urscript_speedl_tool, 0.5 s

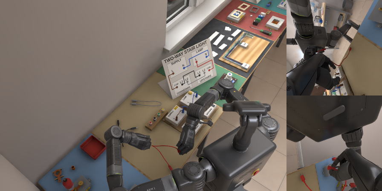R 156 1156 565, -46 87 -20, 0 -23 -97, 1, tips 16 35 125, 16 56 126, 7 45 63, -10 42 56, -22 42 51. L -24 1182 637, 38 74 55, -83 1 56, 16, tips 15 -25 124, 15 -68 125, 6 -44 74, -10 -40 66, -22 -39 59. Base. Camera 1379, -2 78 63, 100 3 0

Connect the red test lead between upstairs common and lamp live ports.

speedl(in_tool([0.003, 0.017, -0.172, -0.14, -0.70, -0.72]), a=5) # right
rq_move(255) # right
set_thumb([0.000, 0.000, 0.000]) # right
set_index([0.000, 0.000, 0.000]) # right
set_middle([0.000, 0.000, 0.000]) # right
set_ring([0.000, 0.002, -0.002]) # right
set_little([0.000, 0.000, 0.000]) # right
speedl(in_tool([0.137, -0.194, 0.037, 0.56, -0.03, 0.64]), a=5) # left
rq_move(212) # left
set_thumb([0.000, 0.000, 0.000]) # left
set_index([0.000, 0.000, 0.000]) # left
set_middle([0.000, 0.000, 0.000]) # left
set_ring([0.000, 0.000, 0.000]) # left
set_little([0.000, 0.000, 0.000]) # left
set_base([0.000, 0.000, 0.000])
